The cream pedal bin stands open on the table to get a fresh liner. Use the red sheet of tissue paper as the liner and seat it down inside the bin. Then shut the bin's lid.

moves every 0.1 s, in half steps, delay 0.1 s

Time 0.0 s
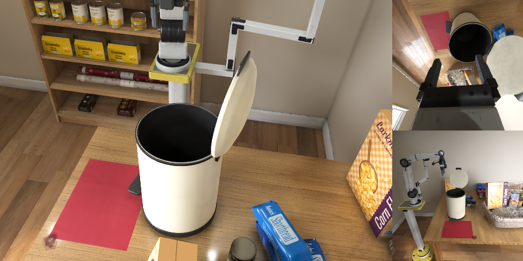C543 R489607462500600500599500483068

hold
R488516496
R470538490500502500500
R455560484500504500500
R445574480500506500500
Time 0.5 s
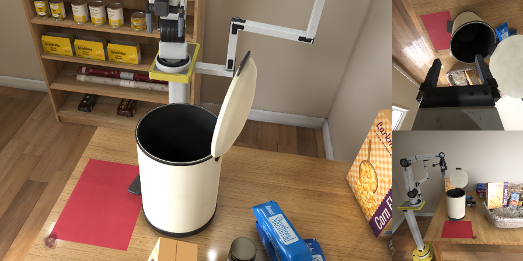C543 R484613461500600500598500482068

R439582478500506500500
R436586476500506500500
R437588474500508500500
R437588474499508502500
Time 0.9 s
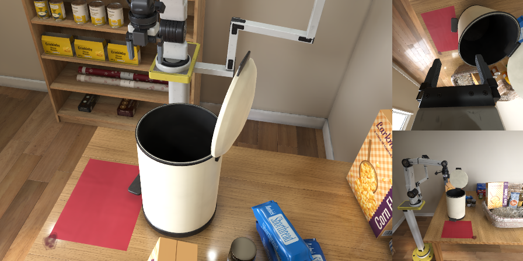C543 R471631456501600501597500478068

R438588473499508502500
R440588471500508500500
R441588469500508500500
R441588469499510502500
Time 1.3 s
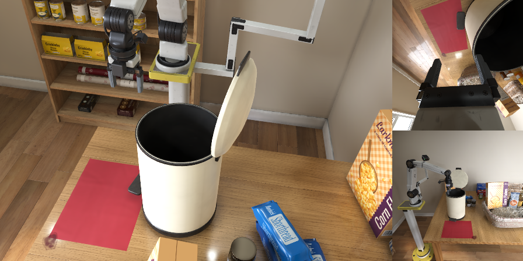C543 R458650450501600500596500471068

R442588468499510502500
R445590467500510500500
R451594469500508500500
R457596471499508502500
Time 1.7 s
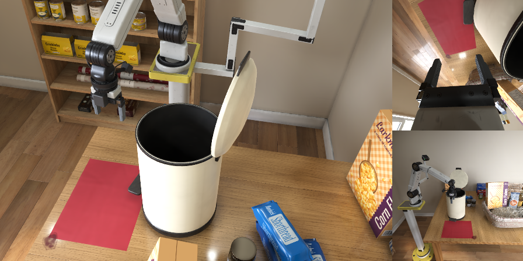C543 R446670443500600500594500465068

R462600475499508502500
R466602478500506500500
R475606484500504500500
R479606488500504500500
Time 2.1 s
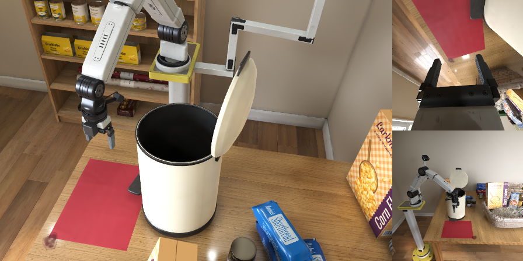C543 R438692438500600500592500460068

R487608491
R493610493
R496610495
R496610495
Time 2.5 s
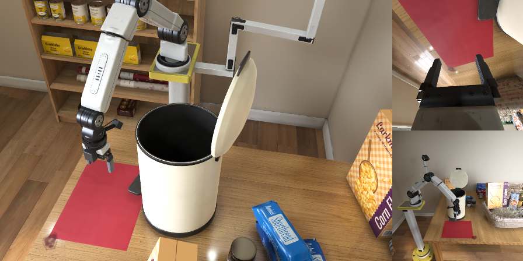C543 R435716436500600501591500459068

R496606495
R496602492497502500500
R495592489
R494580488500500500500
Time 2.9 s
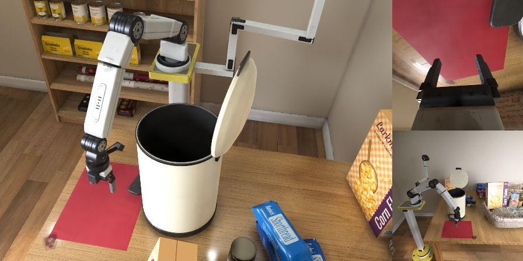C543 R434739435500600500591500458068

R495562489
R496546492
R497528493
R498512496
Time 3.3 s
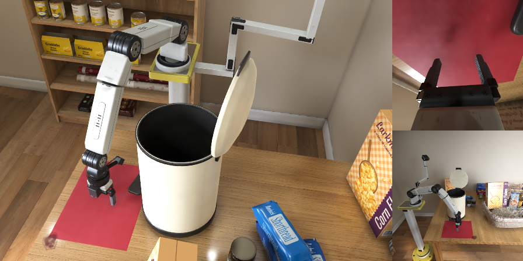C543 R433751433500600500591500458068

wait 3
R500500500
R500504500
R500506500
R500506500
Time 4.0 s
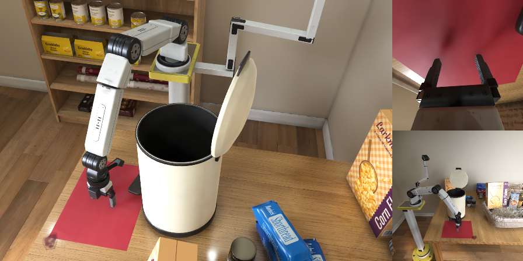C543 R433752433500600500591500458068

R500506500
R500508500
R500508500
R502508501
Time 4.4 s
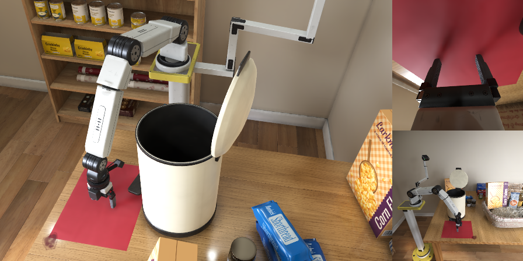C543 R433753432500600500591500458068

hold
R502508501500500500483
hold
R502506504500500500490
R503506507500500500490
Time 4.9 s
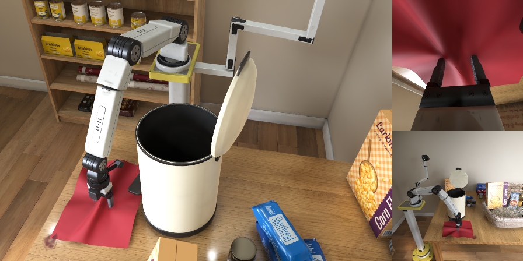C543 R433753432500600500591500458052

R503508507500500500490
R503508507501500498490
R503506507501500498490
R504506505502500501490
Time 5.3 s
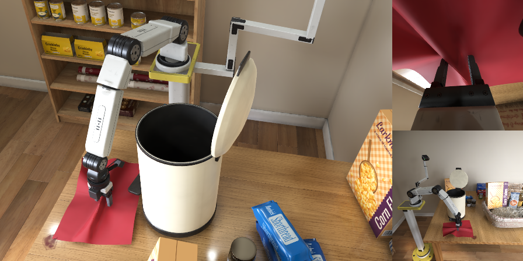C543 R433753433500600499591500458033

R504506505502500501490
R504508505501500498490
R501508506501500498490
R501508506500500500490
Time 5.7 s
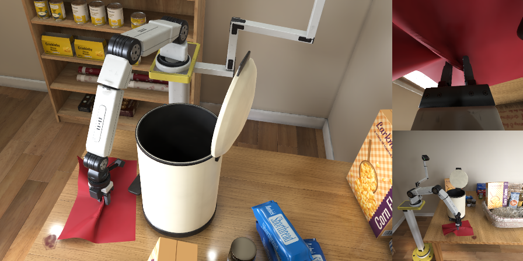C543 R433753433500600500591500458014

R502508504500500500493
R502508504501500498494
hold
hold
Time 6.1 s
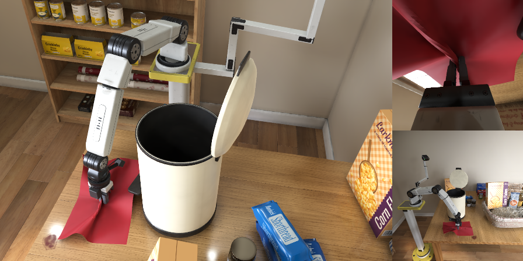C543 R433753433500600499591500458006

R500488500
R500472497
R496450492500496500500
R494432488500492500500
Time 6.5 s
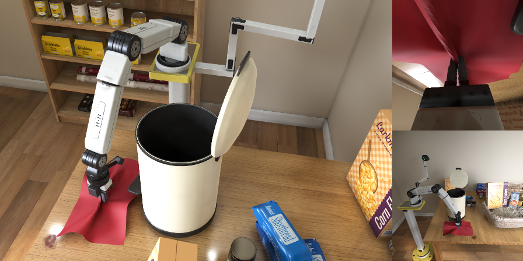C543 R433749433500600500591500459003

R489416482497486500500
R486406478497480500495
R484400474496474502500
R484396471494470501500
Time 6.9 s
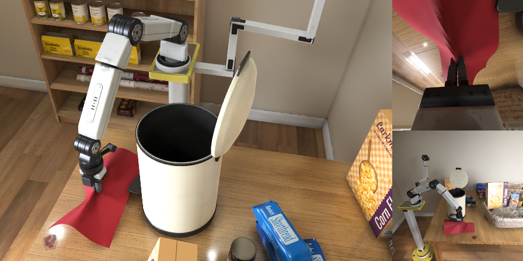C543 R431730429500600498595499470002

R488396476494470501500
R491394481497474500500
R497392488497480500500
R501392491497484500500
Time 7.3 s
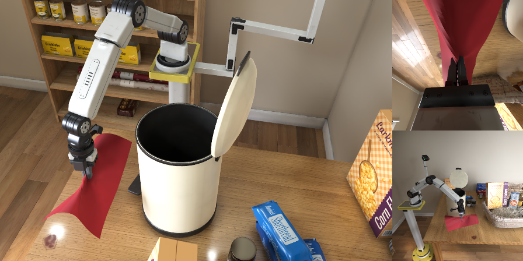C543 R428707424500600494600499490002

R505392496497488500500
R507392497499490502500
R508392499500492500500
R510392500500492500500
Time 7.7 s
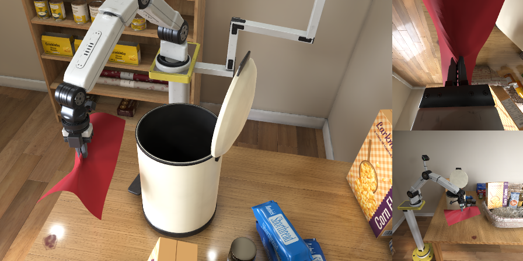C543 R429684423500600493600500499002

R510392503498494499500
R512392504498496499500
R516392505500496500500
R521394505
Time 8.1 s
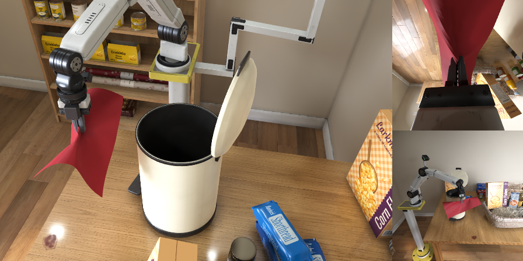C543 R432660424501600492600499503002

R528398506500496500500
R538400505
R552408506500498500500
R567418507500498500500
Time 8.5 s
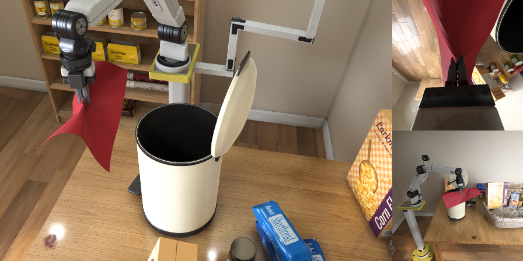C543 R439638425501600492600500505002

R580432506500496500500
R591446507
R600462506498498499500
R605476505
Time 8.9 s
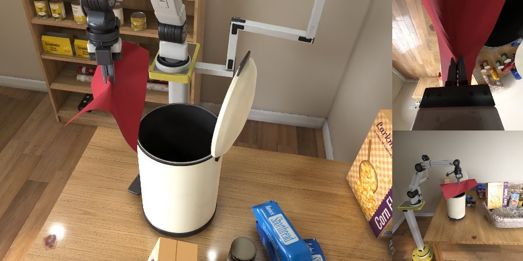C543 R457624426500600492600500507002

R608490504
R606500503
R604508504
R596514503
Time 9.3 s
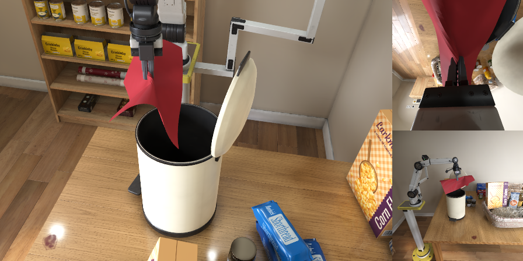C543 R480622427501600491600500508002

R582516503
R566514501
R539508501
hold
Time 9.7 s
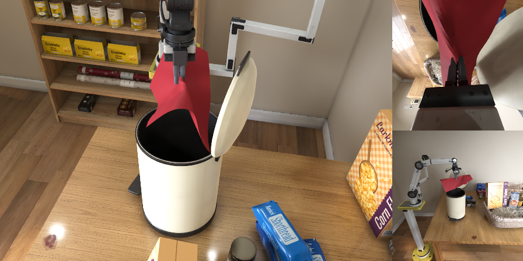C543 R497625427501600491600500508002

hold
hold
hold
hold
R500526497
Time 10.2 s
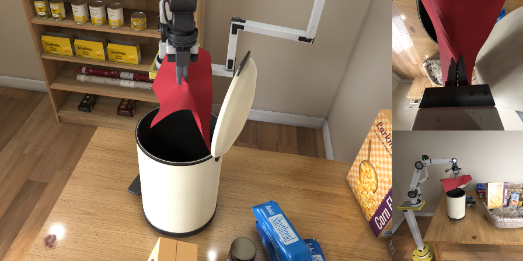C543 R497625427501600491600500508002

R500554493502498501500
R500576493
R501586491
R501592491
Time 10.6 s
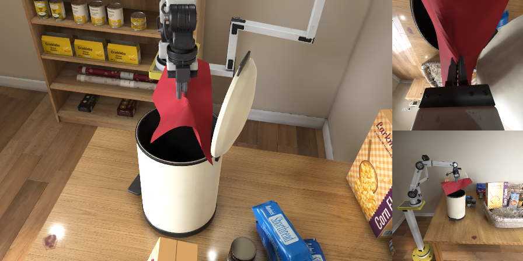C543 R497638426501600492600500508002

R501594491503500500500
R500596490
R500596490
R500596490
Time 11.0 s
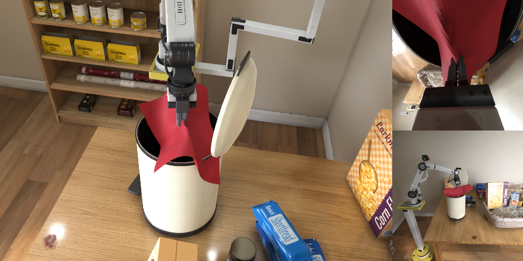C543 R497658424501600493600500508002

R501596491502500501500
R501596491
R500596493503500500500
R500596497506500499500
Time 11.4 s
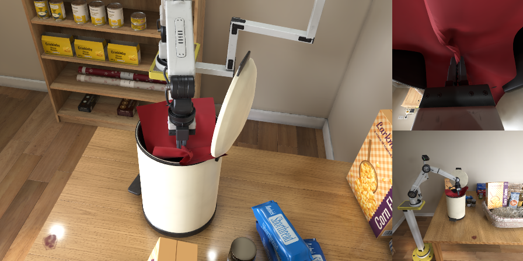C543 R498679422500600494600500508002

R500596500507500500500
R500596503509500501500
R500596507509500501500
R500596507509500501500
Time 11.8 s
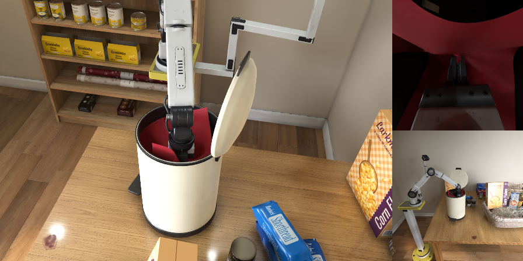C543 R498700422500600501600500508002

R500594507510500500500
R500592507510500500500
R497590508510500500500
R499588509509500501500
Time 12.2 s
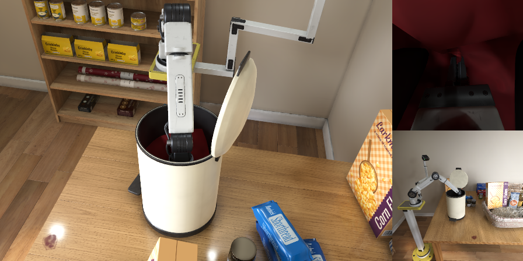C543 R497721424500600508600500508002

R500586507509500501500
R500576507509498501500
R500564507507498500500
R501548506504500501500
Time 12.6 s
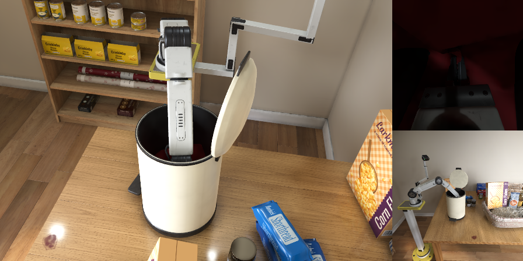C543 R497738426499599515600500508002

R500534503504500501500
R499522502
R499514502
hold
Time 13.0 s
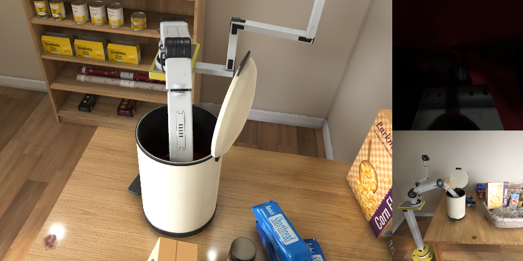C543 R497745426498598518600500508002

hold
hold
R500500500500500500532
R500498500500500500540
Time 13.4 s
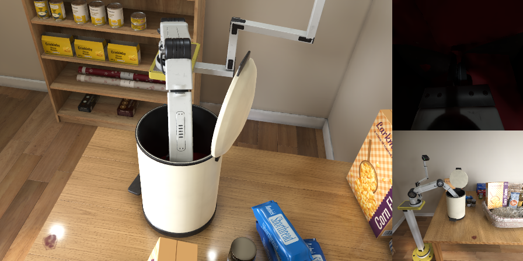C543 R497745426498598517600500508006

R500496500500500500540
R500494500500500500530
R500490500
R500486500
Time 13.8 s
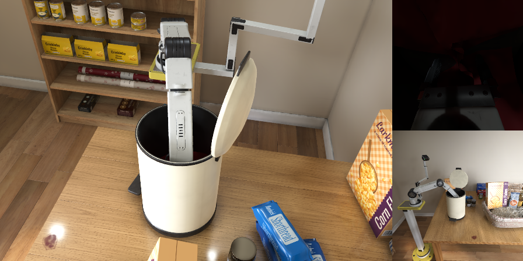C543 R497744426498598517600500508068

R500474500
R500458500
R500436500
R500422500
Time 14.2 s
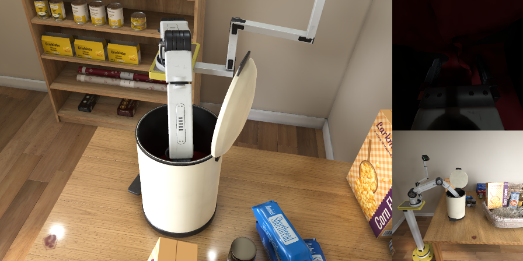C543 R497737426498598517600500508068

R500410500
R502402501
R502400501
R500400500
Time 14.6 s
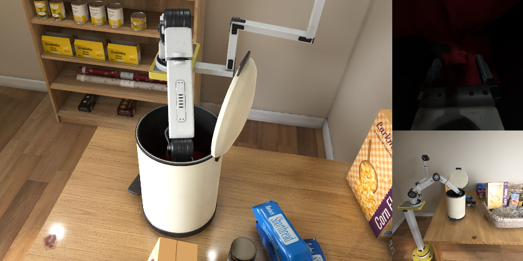C543 R497717426498599517600500508068

R500400500
R499400502
R499400504
R500400507503500500500
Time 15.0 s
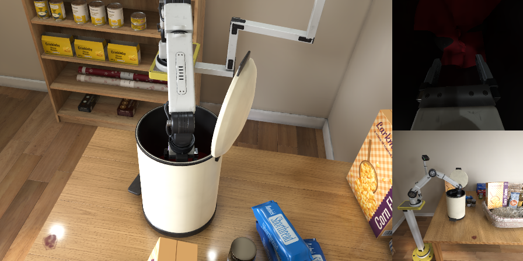C543 R497695426498598517600500508068

R499396514504500501500
R497392518504500501500
R499394519506500499500
R498402520507500500500
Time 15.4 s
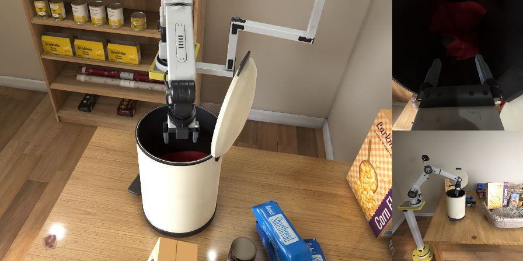C543 R497672430498598520600500508068

R499416519507500500500
R499432514504500501500
R500462507
R500488503
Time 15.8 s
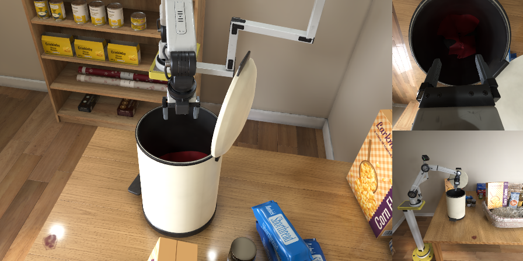C543 R497655433498597523600500508068

hold
hold
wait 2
R506472499494506498500
R511442498487512498496
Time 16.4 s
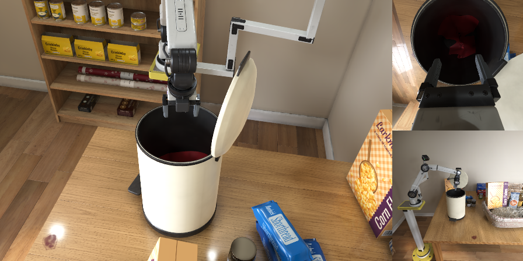C543 R497655433498597524600500508068

R518418496482516497500
R522408494481516496496
R525402493481518496500
R527400493481518496500
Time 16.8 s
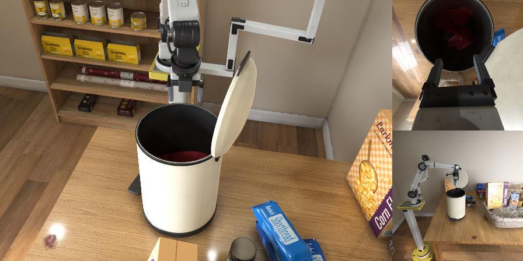C543 R500639432502599512600498498061

R531400491481516496500
R534402487482516497495
R538404485482516497500
R545406483482514497496
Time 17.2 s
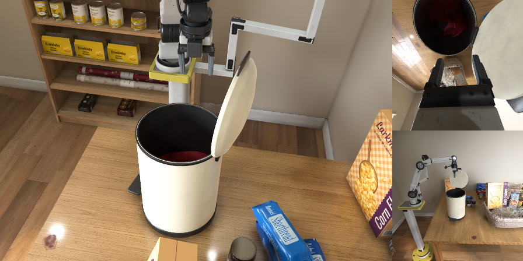C543 R507617430505600497599494486056

R552412479482516497500
R561422477481516496496
R565438478481516496500
R564452480481516496497
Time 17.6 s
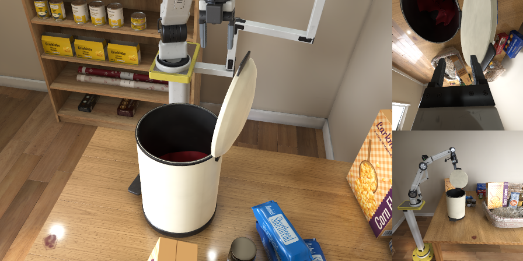C543 R518598426506598483596490475048

R556468481485514497500
R545478486488510496500
R526490492
R510496497497502500500
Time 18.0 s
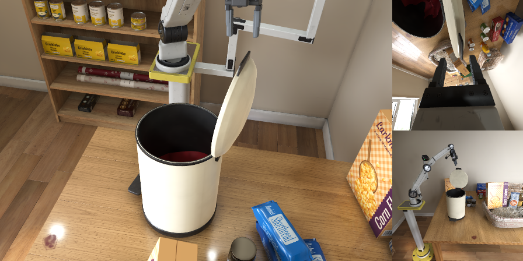C543 R530590422506596471593484467045

hold
hold
R500518493500500500495
R501536488500500500491
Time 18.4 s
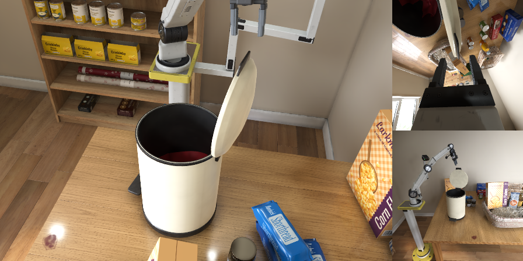C543 R531590422506595470593484466045

R502546487
R502544487500500500497
R502538487
R499526492500500497490
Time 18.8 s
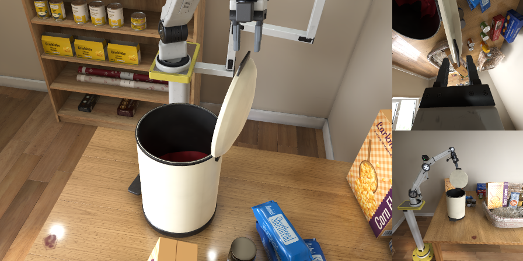C543 R532599419506595470593484466033

R487512501497500490500
R475500511495500484500
R461496519492500480500
R449498522491500479500
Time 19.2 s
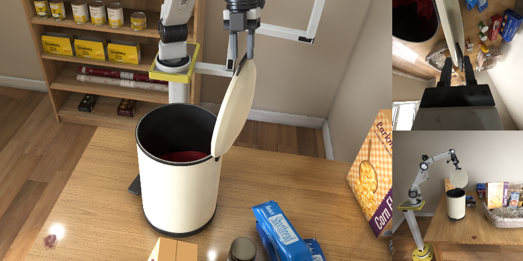C543 R529602419512594468591477467023

R440504525490500476500
R434508529490500473500
R429514530491500471500
R428520532491500469500
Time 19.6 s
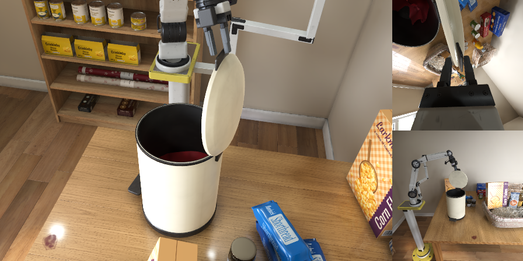C543 R517603424529588461585458469023

R428526532491500469500
R429532530490500470500
R433538528491500471500
R436542527491500471500
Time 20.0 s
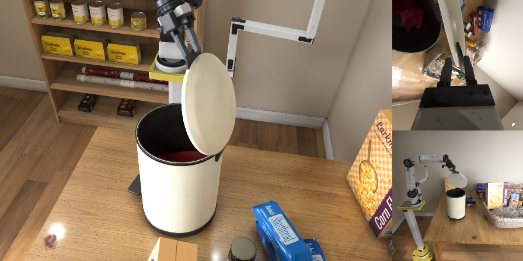C543 R501608431548576455573438473023

R438546527491500471500
R440552525491500471500
R444556523491498471500
R449560522491498471500
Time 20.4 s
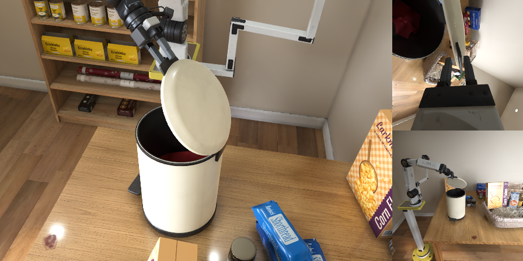C543 R487618437563560450558421478023

R453564520490498473500
R456568520490498473500
R461570516492500474500
R468568514493500475500
